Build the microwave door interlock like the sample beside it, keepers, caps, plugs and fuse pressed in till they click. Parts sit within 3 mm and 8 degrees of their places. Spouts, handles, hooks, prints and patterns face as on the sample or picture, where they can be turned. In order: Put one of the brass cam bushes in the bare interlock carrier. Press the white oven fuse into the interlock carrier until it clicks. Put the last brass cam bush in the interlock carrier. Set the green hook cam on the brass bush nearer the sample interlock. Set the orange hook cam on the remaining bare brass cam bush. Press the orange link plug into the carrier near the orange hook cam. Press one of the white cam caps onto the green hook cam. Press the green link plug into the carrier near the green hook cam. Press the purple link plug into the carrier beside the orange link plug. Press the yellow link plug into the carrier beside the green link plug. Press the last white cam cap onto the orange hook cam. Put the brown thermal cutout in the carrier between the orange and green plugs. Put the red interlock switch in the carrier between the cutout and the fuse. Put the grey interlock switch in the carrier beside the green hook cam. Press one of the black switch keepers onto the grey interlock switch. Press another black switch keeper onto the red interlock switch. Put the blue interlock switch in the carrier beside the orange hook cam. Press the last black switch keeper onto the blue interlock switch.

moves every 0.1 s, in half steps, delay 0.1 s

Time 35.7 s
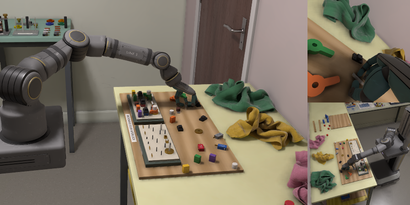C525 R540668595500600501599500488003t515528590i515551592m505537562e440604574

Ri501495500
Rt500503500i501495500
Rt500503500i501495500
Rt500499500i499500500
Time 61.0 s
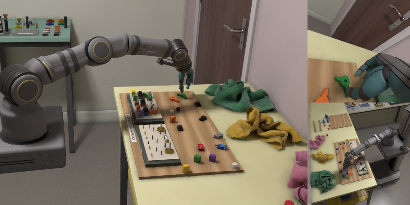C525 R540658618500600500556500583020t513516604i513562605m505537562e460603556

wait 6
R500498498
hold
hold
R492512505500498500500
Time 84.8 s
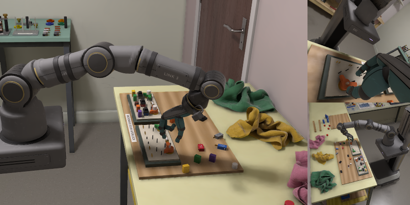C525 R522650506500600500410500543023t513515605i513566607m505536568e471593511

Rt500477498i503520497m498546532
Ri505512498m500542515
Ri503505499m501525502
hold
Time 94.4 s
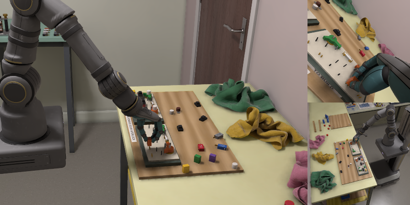C525 R505654509503600500598497522007t512530604i517549605m503549605e425554515

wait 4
R502500500
hold
R502500502
Rt501517493i500489496m500493496
R502498500
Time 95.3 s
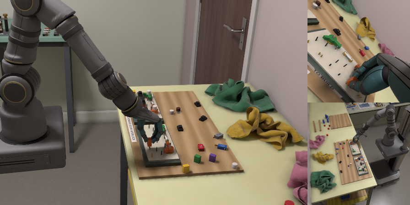C525 R506654510503600500597497522006t512530604i517549605m503549605e425554515

hold
hold
hold
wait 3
R502504500502502500500
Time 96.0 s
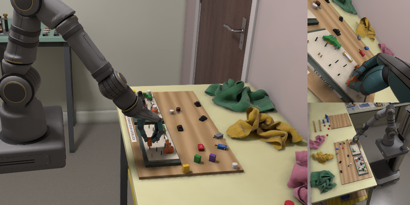C525 R506654510503600500597497522006t512530604i517549605m503549605e425554515

R502508502502504500500
R502510502500504500500
R502508500
R500508500
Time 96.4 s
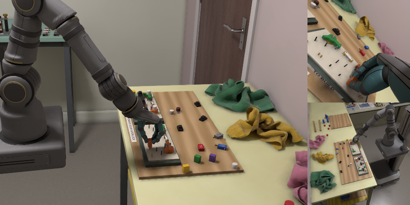C525 R506655510503600501598497520006t512530604i517549605m503549605e426554515

R500508500
R500510500
R502510500
hold
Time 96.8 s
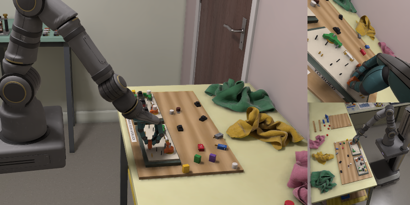C525 R506656510504600501598496520006t512530604i517549605m503549604e427554515

R500508500
hold
hold
hold
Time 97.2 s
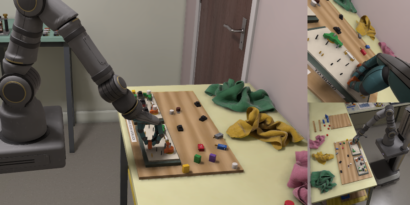C525 R506657510504600500598496520006t512530604i517549605m503549604e427554515

R502510498t501521491i500486494
R500514498t503529486i499481491m501490496
R500516498t503530485i499480491
R500518500
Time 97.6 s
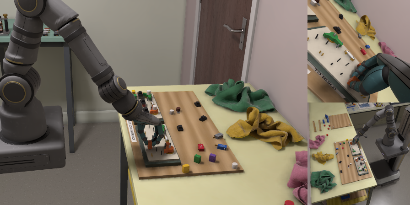C525 R506657510504600500598496520006t512530604i519548605m503549604e428555515

R500522500
R500520500
Rt506531484
hold
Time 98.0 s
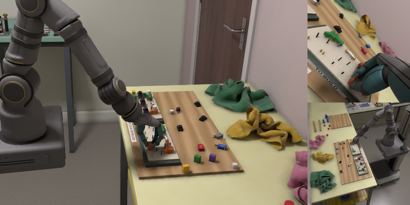C525 R506658510504600501598496520005t511531604i516549605m503549605e429555515

R500514500
R500508500
R502504500
R502502500
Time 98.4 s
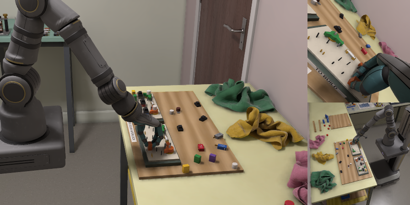C525 R506658510504600501598496520006t511531604i516549605m503549605e428555515

R502502500
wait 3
Rt503517494i501490496m500494498
Rt500501500i500499500m500499500
Rt500499500i500501500m500501500
Rt500499500i499502500m500502500
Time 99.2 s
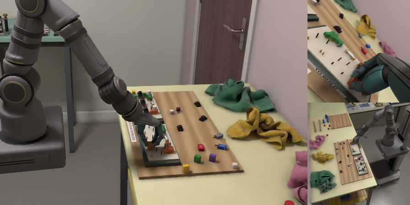C525 R506658510504600501598496520008t511529604i516549605m503550605e428555515

Rt500499500i499502500m500502500
Rt500498500i499503500m500503500
Rt501492500i500507500m500507500
Ri501506500m500506500
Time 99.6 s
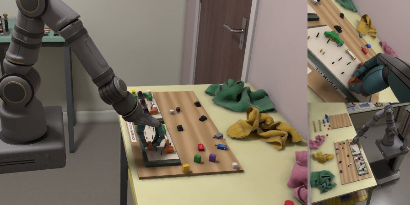C525 R506658510503600501598497520013t511527605i515552605m503553605e428555515

Rt502495500i502504500
hold
hold
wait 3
R500488500
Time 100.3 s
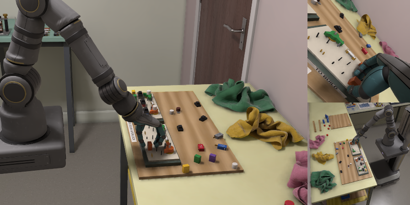C525 R506658510503600501598497520025t513520604i517558605m503558605e428555515

R500466500500502500500
R503452514500506500500
R510454537500512502500
R518462558500516502500
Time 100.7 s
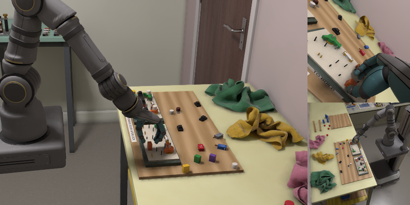C525 R506653511503600501598497518025t513520604i517558605m503558605e423553516

R521472570500518502500
R523482572500516500500
R521490572500516500500
R524494580502518500500
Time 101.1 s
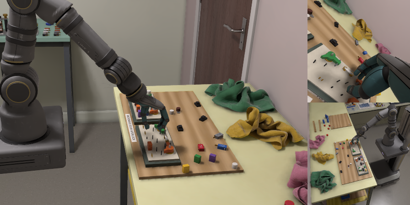C525 R509648523502600500600498508025t513520604i517558605m503558605e422553519

R527496592502520502500e519510564
R533498605500522500500e519516589
R534498617498524500500e515524605
R535496623500526500500e513532609
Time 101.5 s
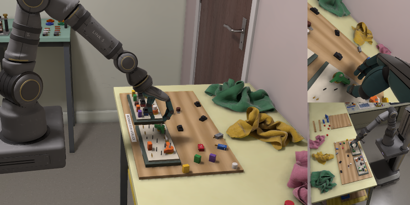C525 R514648539501600500600499496025t513520604i517558605m503558605e425556532

R535498623500526500500e513540605
R534502621502526500500e516548599
R534508621500524500500
R532516613502524502500
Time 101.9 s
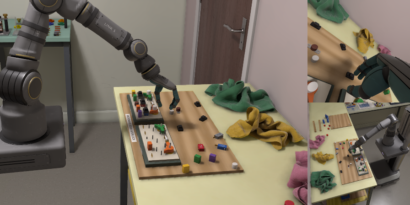C525 R520648561501600500598499480025t513520604i517558605m503558605e428564550

R526532596502524502500
R519544568502522502500
R512548537
R505542514
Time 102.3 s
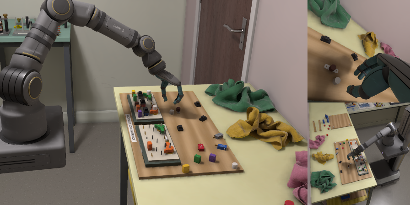C525 R525653577500600500594500467025t513520604i517558605m503558605e432574561

R502526500
hold
hold
hold
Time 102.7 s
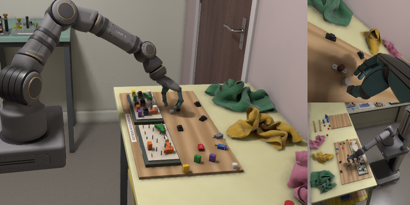C525 R525658578500600500594500466025t513520604i517558605m503558605e433576562

hold
hold
R500498496
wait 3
R504510504
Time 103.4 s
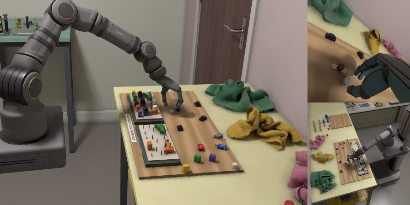C525 R525658578500600500594500466025t513520604i517558605m503558605e433576562

R509520507
R509524507
R504522504
R502520500
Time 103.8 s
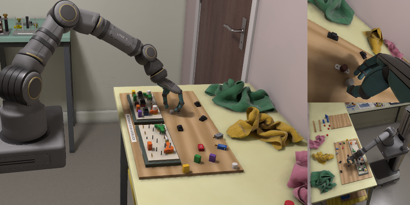C525 R526661579500600500594500466025t513520604i517558605m503558605e434578563

R500518498
R502512498
hold
hold
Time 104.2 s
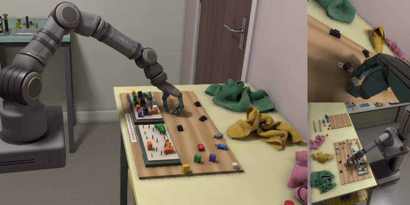C525 R526664579500600500594500466025t513520604i517558605m503558605e435579564

R500500498
hold
Rt500504500i500498500m500497500
Rt500506500i500496500m500495500
Rm500495500
Rt500505500i500496500m500495500
Rt500504500i500496500m500495500
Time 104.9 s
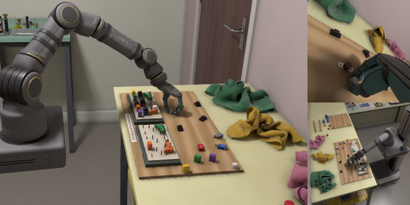C525 R526664579500600500594500466015t513526605i517554605m503553605e435579564

Rt500504500i500496500m500495500
Rt500499500i500501500m500495500
Rt500502499i500499499m500499499
Rt500507498i500496499m501499499
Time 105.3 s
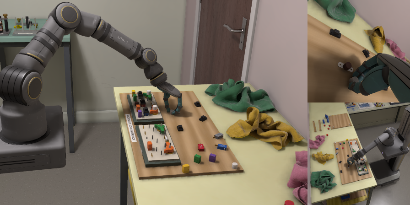C525 R526664579500600500594500466011t513526605i517552605m503549606e435579564

Rt501510497i500495499
Rt500508498i500496499
Ri500495499m500497499
Rt500507498
